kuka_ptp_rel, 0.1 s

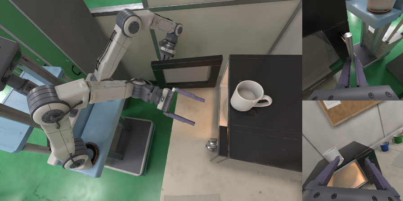R joints -48 22 112 -104 62 -13, 777 50 1183, 96 -22 -17, -28 -81 -52, 80. L joints 46 46 88 15 94 14, 545 372 978, -32 -70 -64, -91 41 0, 12. Torso joints 708. Camera 778 -160 1701, -30 39 -87, 95 22 -23

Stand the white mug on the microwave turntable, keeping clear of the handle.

R: PTP_REL {A1 0.06, A2 0.05, A3 -0.09, A4 -0.02, A5 -0.06, A6 -0.04}
L: PTP_REL {A1 0.03, A2 0.22, A3 -0.26, A4 -0.01, A5 0.27, A6 -0.12}
L: GRIP(0.5)
